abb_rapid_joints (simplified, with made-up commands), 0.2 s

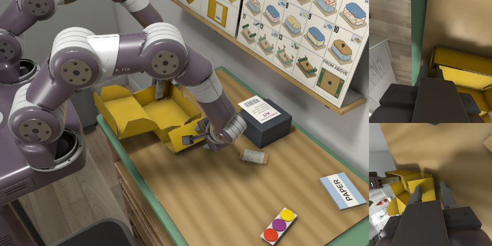R joints 22 43 38 75 56 53 -68, 467 -190 50, 10 68 -73, 3 -74 -68, 49. L joints -14 51 16 81 -2 44 16, 459 96 39, -20 8 -98, 0 -100 -8, 15. Torso joints 758. Base. Camera 43 -857 814, 35 66 -67, 85 -52 -6
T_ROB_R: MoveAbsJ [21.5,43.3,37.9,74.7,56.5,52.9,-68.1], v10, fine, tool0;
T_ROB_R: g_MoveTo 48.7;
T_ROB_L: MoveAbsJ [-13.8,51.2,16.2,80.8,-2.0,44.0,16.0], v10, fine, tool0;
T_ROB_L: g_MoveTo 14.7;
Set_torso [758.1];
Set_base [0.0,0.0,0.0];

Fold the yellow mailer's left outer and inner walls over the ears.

T_ROB_R: MoveAbsJ [19.4,41.4,38.9,76.1,59.5,53.6,-68.9], v150, fine, tool0;
T_ROB_R: g_MoveTo 49.1;
T_ROB_L: MoveAbsJ [-14.3,52.2,16.3,80.2,-3.0,44.1,17.7], v20, fine, tool0;
T_ROB_L: g_MoveTo 5.4;
Set_base [0.0,0.1,0.0];
